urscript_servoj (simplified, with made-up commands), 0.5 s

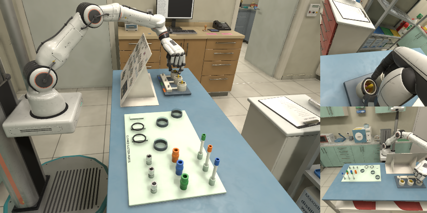R joints -31 42 63 -64 87 66, 741 256 68, -1 -2 -100, 65 -76 1, 28, tips 22 33 176, 21 101 178, 9 63 94, -14 59 84, -30 58 76. Torso joints 450. Base. Camera 440 -939 541, 15 84 -52, 99 -16 4
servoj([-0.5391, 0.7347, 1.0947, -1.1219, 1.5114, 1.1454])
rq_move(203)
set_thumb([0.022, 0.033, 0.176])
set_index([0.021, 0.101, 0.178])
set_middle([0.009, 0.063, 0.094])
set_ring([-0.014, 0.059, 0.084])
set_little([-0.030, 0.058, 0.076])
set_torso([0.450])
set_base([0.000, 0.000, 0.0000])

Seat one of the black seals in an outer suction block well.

servoj([-0.5389, 0.7359, 1.1082, -1.1190, 1.4957, 1.1614])
rq_move(231)
set_thumb([0.022, 0.038, 0.175])
set_index([0.022, 0.096, 0.178])
set_ring([-0.014, 0.059, 0.085])
set_base([0.000, 0.000, -0.0001])
